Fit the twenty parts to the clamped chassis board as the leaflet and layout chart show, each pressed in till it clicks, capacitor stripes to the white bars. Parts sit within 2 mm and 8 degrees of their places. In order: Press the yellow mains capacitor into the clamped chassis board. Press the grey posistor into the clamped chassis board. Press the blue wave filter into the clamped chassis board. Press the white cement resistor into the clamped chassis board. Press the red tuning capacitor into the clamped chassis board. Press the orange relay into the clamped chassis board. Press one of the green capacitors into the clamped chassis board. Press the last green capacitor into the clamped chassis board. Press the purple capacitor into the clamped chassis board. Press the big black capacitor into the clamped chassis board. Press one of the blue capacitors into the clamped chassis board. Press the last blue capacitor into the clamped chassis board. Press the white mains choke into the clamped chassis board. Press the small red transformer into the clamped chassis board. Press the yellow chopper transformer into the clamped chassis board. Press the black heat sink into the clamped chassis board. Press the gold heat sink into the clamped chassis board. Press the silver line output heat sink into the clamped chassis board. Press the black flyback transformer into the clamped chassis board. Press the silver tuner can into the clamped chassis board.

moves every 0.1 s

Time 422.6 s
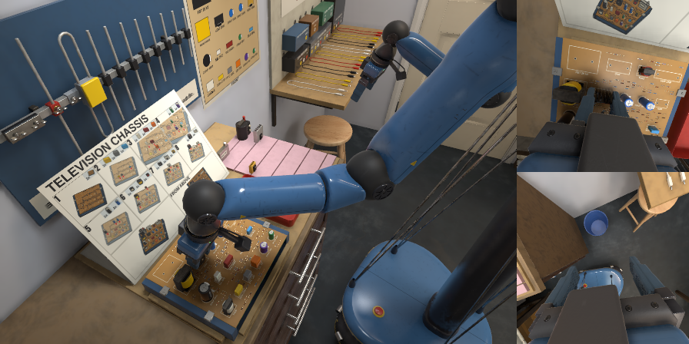C543 R583649507477596519564500577094e661623459 L456658350477596512547500588032e547608362

hold
L501498500
L500494500
L499490500
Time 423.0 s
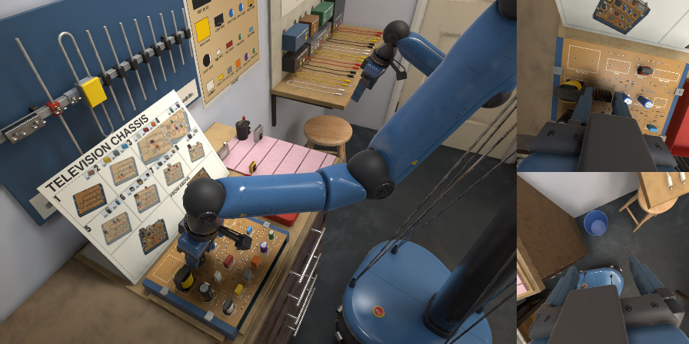C543 R584649507477596519564500577094e661622459 L457656350477596512547500588038e547608362

L500484500
L501480501
L502482507
L504487514
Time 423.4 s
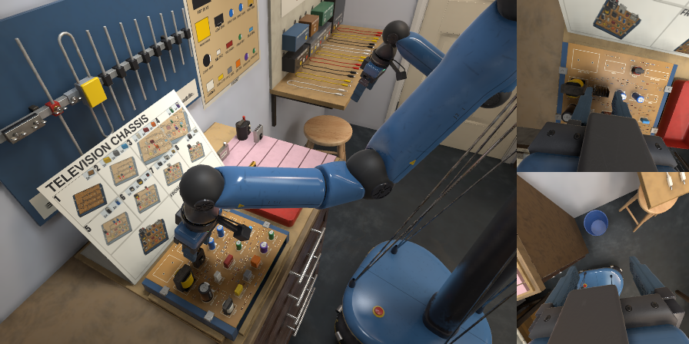C543 R583649507477596519564500577094e661622459 L457649351477596512547500588038e547607363

L508494525
L511499534
L514500543
L516500550
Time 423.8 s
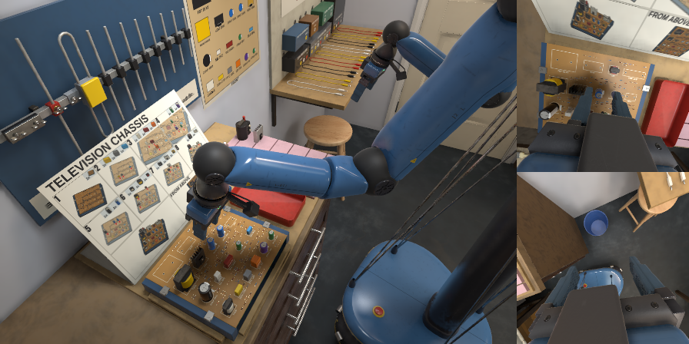C543 R583649507477596519564500577094e661622459 L461647362477597512547500588038e552611369

L516500552
L516500552
L516500552
L516500552
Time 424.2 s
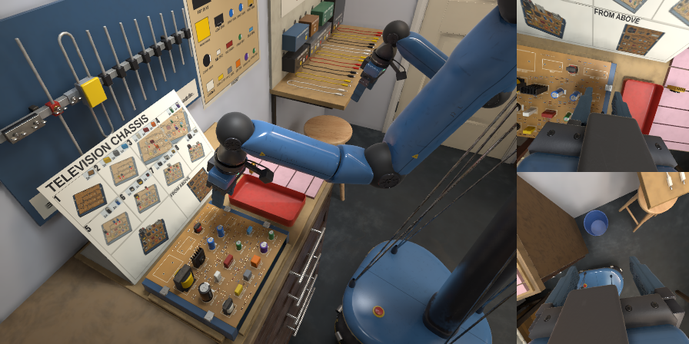C543 R584649507477596519564500577094e661622459 L469647388477596512547501588038e559615377

L517500551
L516500551
L516505551
L516509551
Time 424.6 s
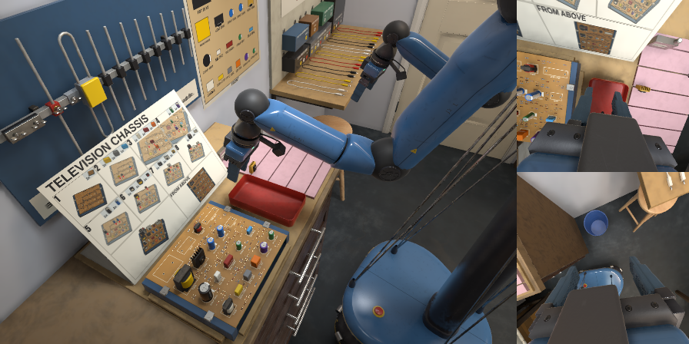C543 R583649507477596519564500577094e661622459 L476648407477597512547501588038e564617383

L515515548
L513519543
L511520534
L509518525
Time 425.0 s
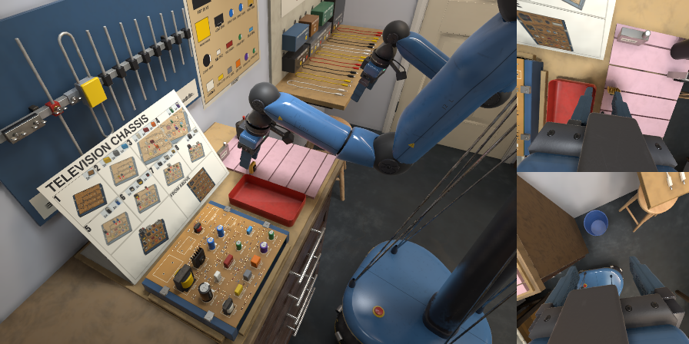C543 R584649508477596519564500577094e661622459 L484656429477597512547501588038e568617388

L506514516
L503509509
L501504504
hold
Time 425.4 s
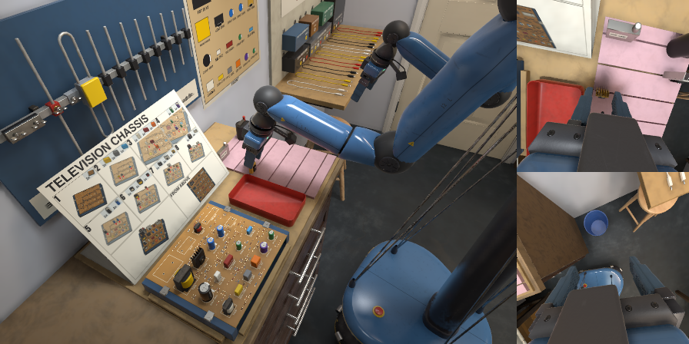C543 R583649507477596519564500577094e661622459 L486661434477597512547500588038e569617389

hold
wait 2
L500503499
L500507499
L500511500
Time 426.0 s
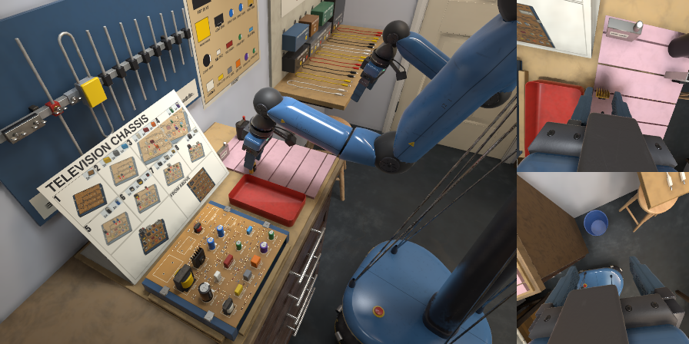C543 R584649507477596519564500577094e661622459 L486662433477597512547500588038e569617389

L500513500
L500512500
L500508500
L501504500
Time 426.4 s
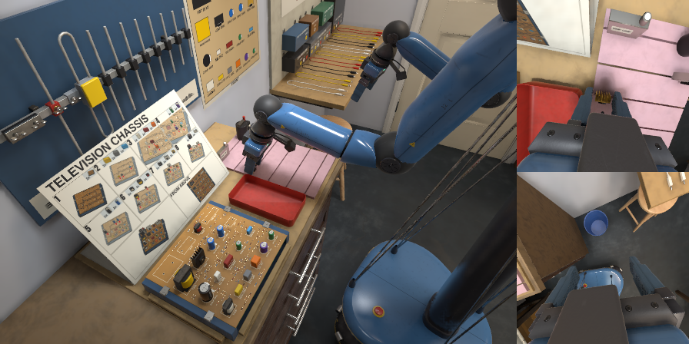C543 R583649507477596519564500577094e661622459 L485667433477597512547500588038e569618389

hold
hold
hold
L500500500500500500462
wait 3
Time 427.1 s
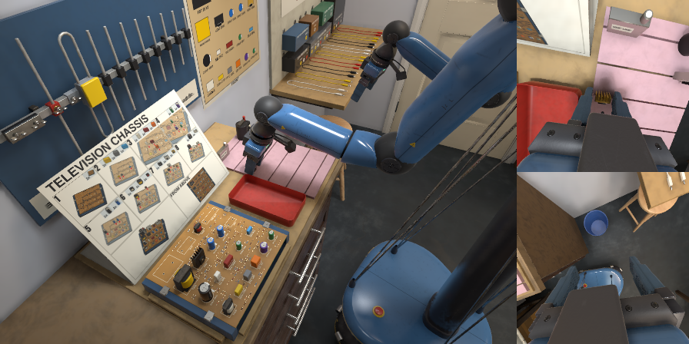C543 R583649507477596519564500577094e661622459 L486667433477597512547500588031e569618389

hold
hold
L500495500
L500488500
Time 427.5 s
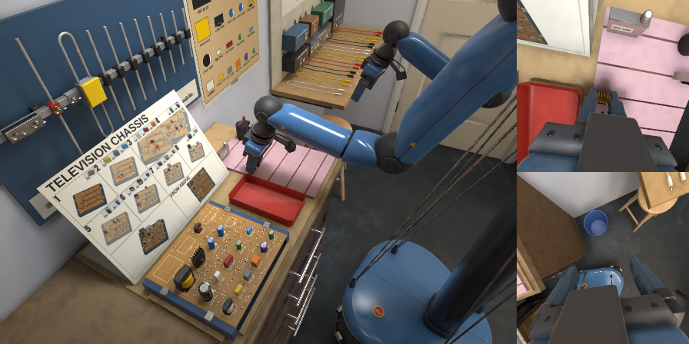C543 R583649507477596519564500577094e661622459 L486667433477597512547500588025e569618389

L499479496
L498471491
L496471483
L495477474
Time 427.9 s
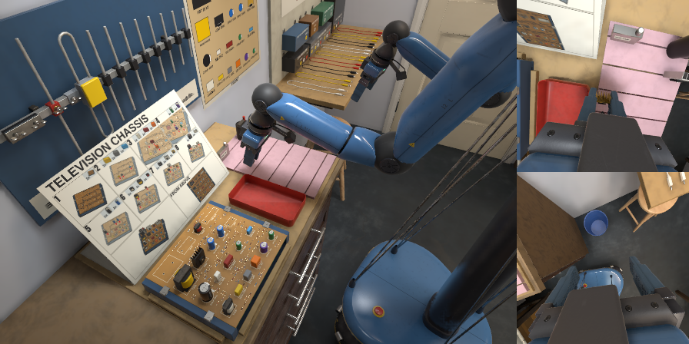C543 R584649508477596519564500577094e661622459 L484656430477596512547500588025e568617388

L493486465
L491494458
L490499454
L490500454
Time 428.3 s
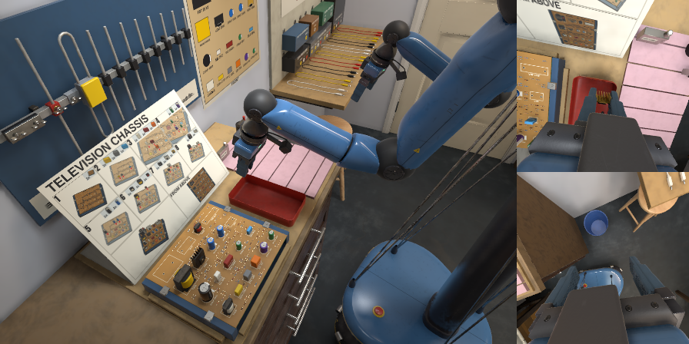C543 R583649507477596519564500577094e661622459 L481652415477596513548500588025e567618383

L490500454
L490500454
L491502456
L492504460
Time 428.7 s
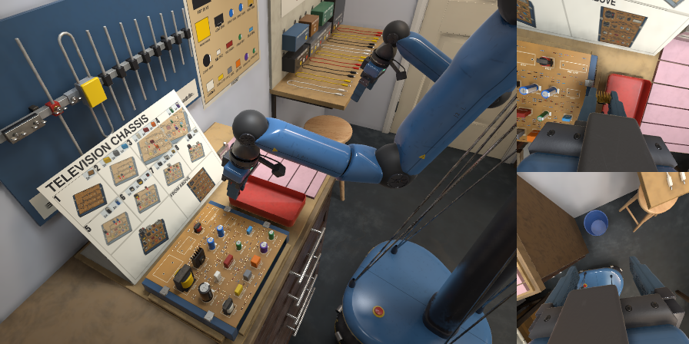C543 R583649507477596519564500577094e661622459 L475653392477596513548500588025e565617377

L492506465
L494509473
L496509482
L498507489500500500500
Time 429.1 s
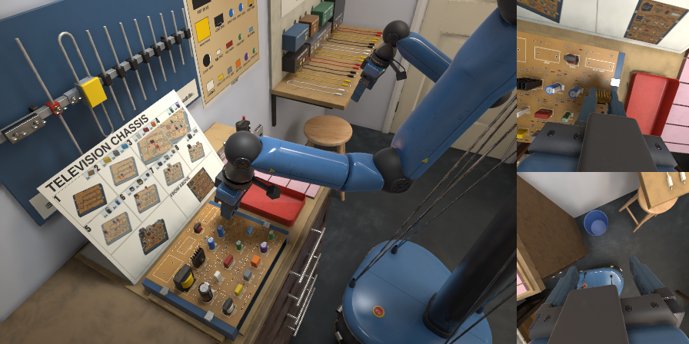C543 R583649507477596519564500577094e661622459 L472656380477597513548500588025e564617374

L499504494
hold
hold
hold
L501501501
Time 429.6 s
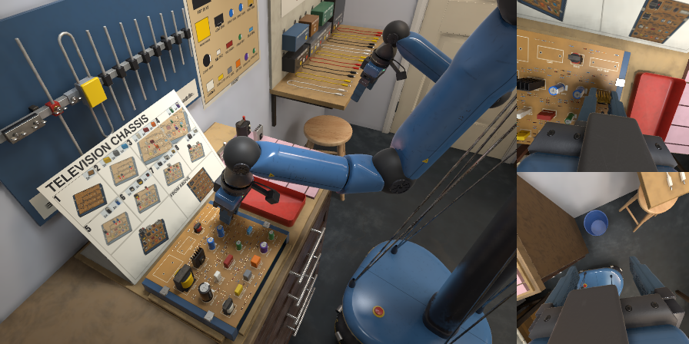C543 R583649507477596519564500577094e661622459 L472657379477597513547500588025e563617374

L501502501
L501503500
L501505500
L501506500
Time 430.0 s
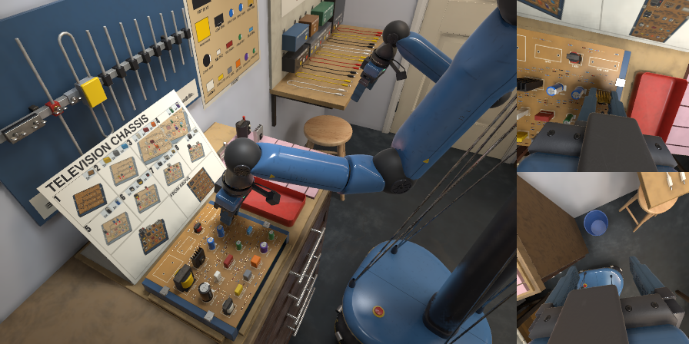C543 R583649507477596519564500577094e661622459 L472659379477597513547500588025e564617374

L500507500
L501511500
L501514500
L501514500
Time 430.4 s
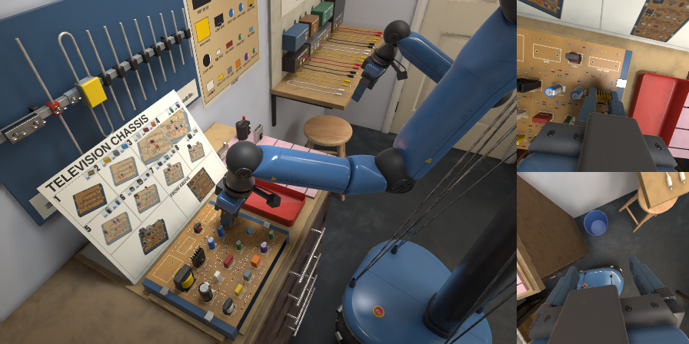C543 R584649507477595519564500577094e661622459 L472660379476596513547500588025e564617374

hold
L501506500
L501499500
L501497501
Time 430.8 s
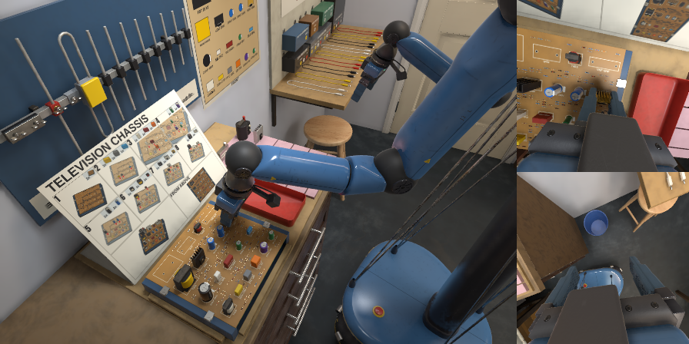C543 R583649507477596519564500577094e661623459 L472660379476596513547500588025e564617374

hold
hold
hold
L501497500500500499520
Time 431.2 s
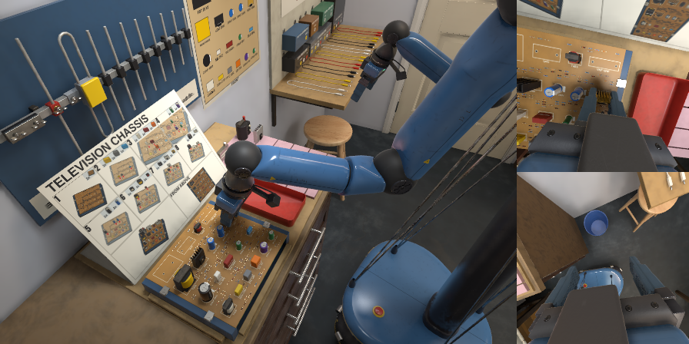C543 R583649507477596519564500577094e661623459 L472660379477596513547500588025e564617374

hold
hold
L501497500500500500500
hold
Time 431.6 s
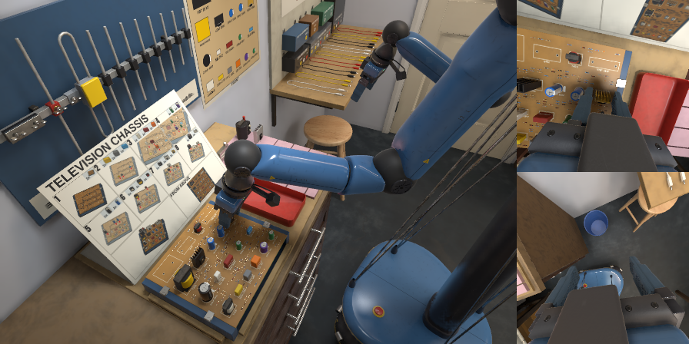C543 R583649507477596519564500577094e661622459 L472659379477596513547500588038e564617374

hold
L500500500
L500496500
L500490500
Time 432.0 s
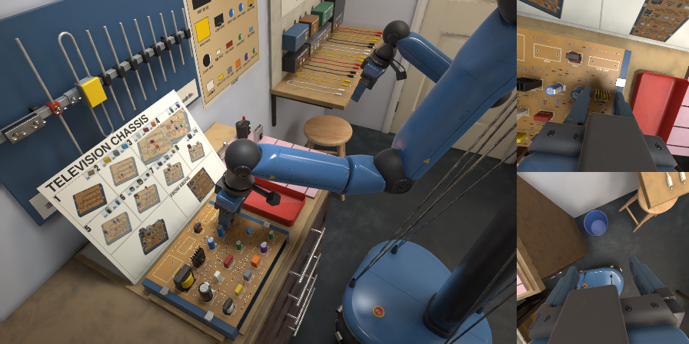C543 R584649507477596519564500577094e661622459 L472659379477597513547500588045e564617374

L500484500
L500480501
L502483507
L503488514
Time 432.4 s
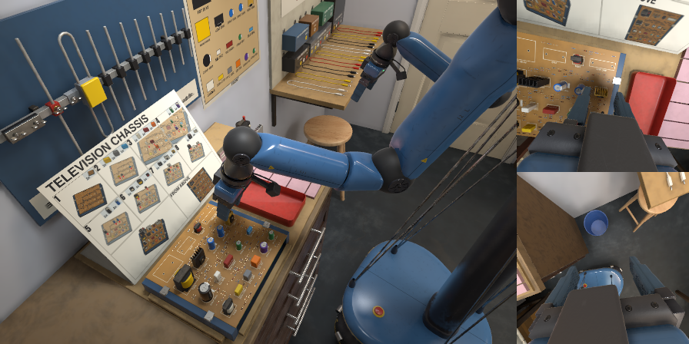C543 R584649507477596519564500577094e661622459 L472651380477596513547500588045e563616374

L504494524
L505498534
L507500543
L508500549
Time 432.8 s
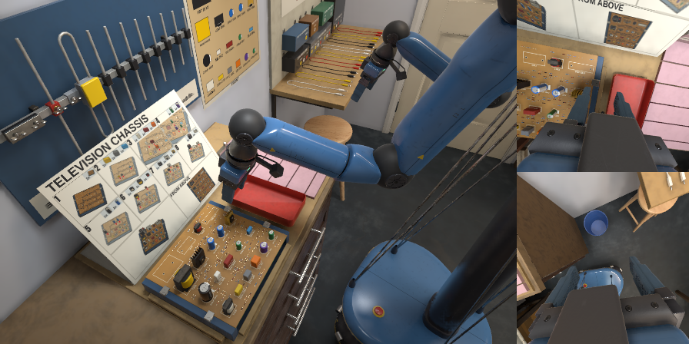C543 R583649507477596519564500577094e661622459 L475650394477597512547500588045e564617378

L509500552
L508500552
L508500552
L508500551
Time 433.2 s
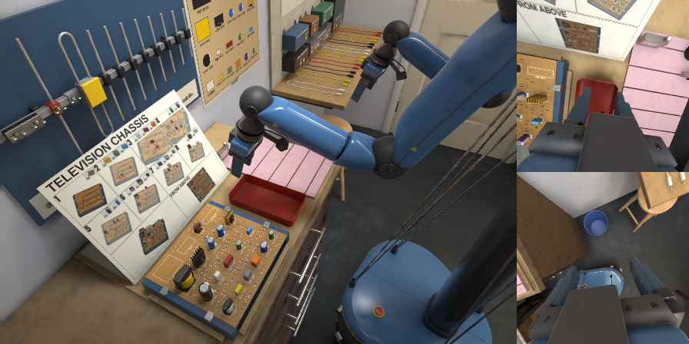C543 R584649507477596519564500577094e661622459 L479650414477597512547500588045e565617385

L508500551
L508499551
L508499551
L509499552
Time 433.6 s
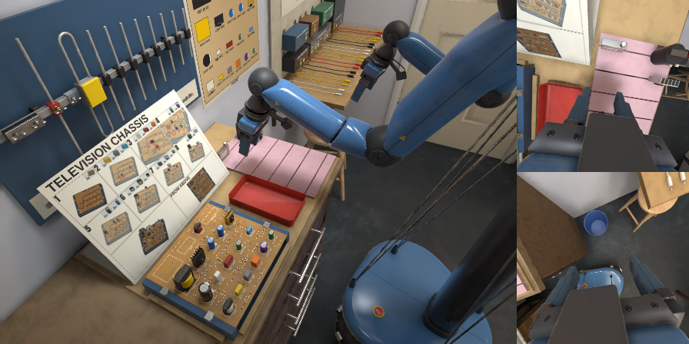C543 R583649507477596519564500577094e661622459 L483650439477597512547500588045e563615393

L509500551
L508500551
L507503547
L507506542
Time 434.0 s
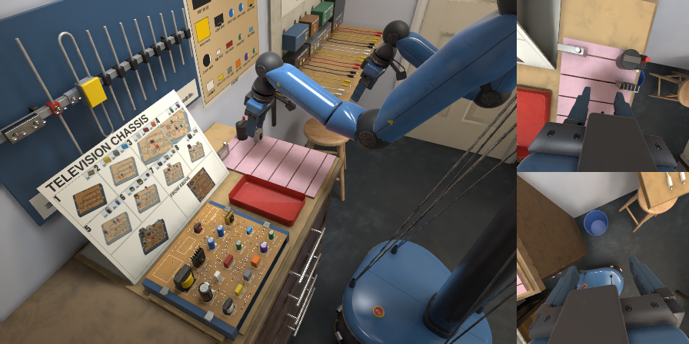C543 R584649507477596519564500577094e661622459 L487650459477597512547500588045e561610404

L506510534
L504512525
L503510516
L502506508
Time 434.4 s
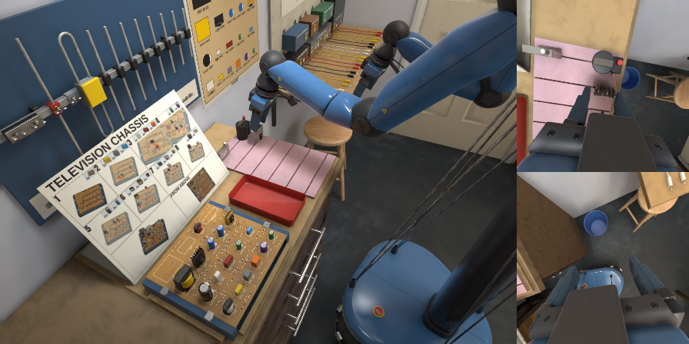C543 R583649508477596519564500577094e661622459 L490655473477597512547500588045e560607410

L501503503
hold
hold
hold
L500499500500500500509
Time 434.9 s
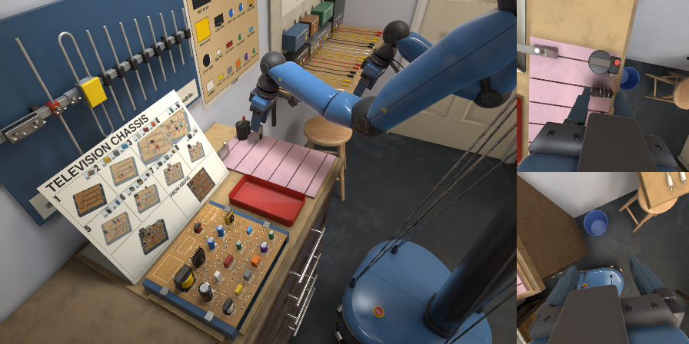C543 R583649507477596519564500577094e661622459 L490656474477597512547500588045e560607410

hold
hold
L500500500
L500502500
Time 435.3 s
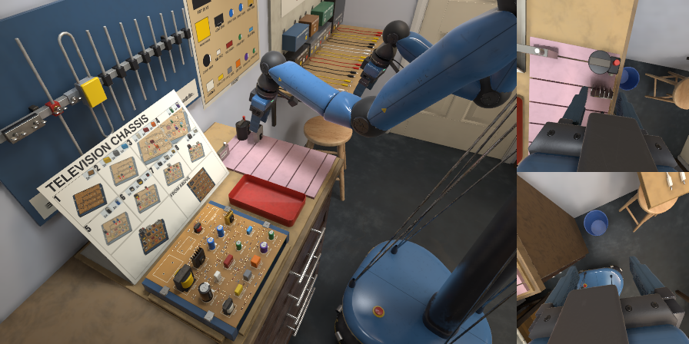C543 R583649507477596519564500577094e661622459 L490656474477597512547500588054e560607410

L500505499
L500510499
L500514499
L500514500
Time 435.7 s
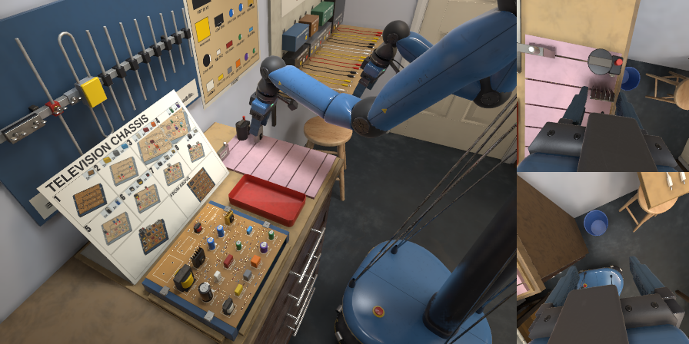C543 R584649507477596519564500577094e661622459 L490660474477597512547500588054e560608410

L500511500
L500507500
hold
hold
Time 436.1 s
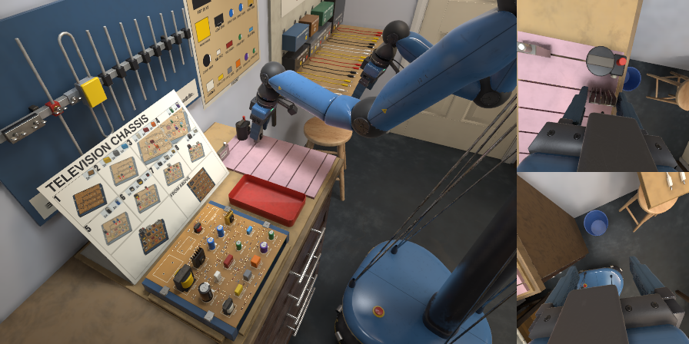C543 R583649507477596519564500577094e661622459 L490664474477597512547500588054e560608410

hold
L500499500500500500460
L500500500500500500460
L500500500500500500460
L500500500500500500460
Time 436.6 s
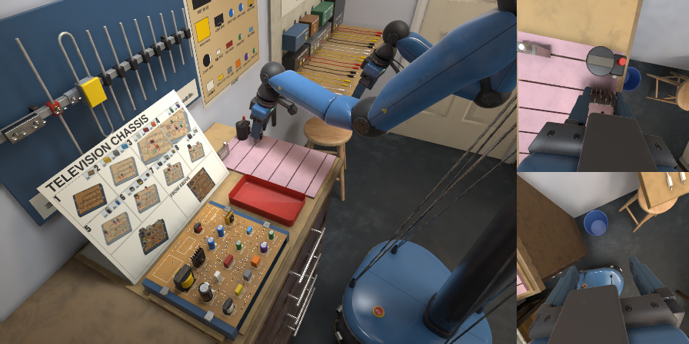C543 R584649507477596519564500577094e661622459 L490664474477597512547500588043e560608410

L500499500500500500490
L500499500500500500490
L500496500500500500490
L500491500
L499483496
